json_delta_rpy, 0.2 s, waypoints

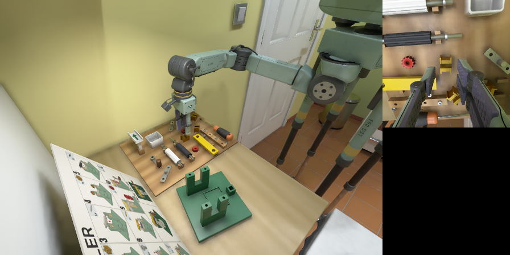R 755 -108 73, 0 0 -100, 30 -95 0, 34. Base. Camera 895 455 532, -22 -75 -62, -96 29 -1

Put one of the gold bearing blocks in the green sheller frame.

{"arm": {"position": {"x": 0.1, "y": 0.2, "z": -2.5}, "rotation": {"roll": -0.3, "pitch": -0.1, "yaw": 0.2}}, "base": {"forward": 0.0, "left": -0.1, "turn_left": 0.0}}
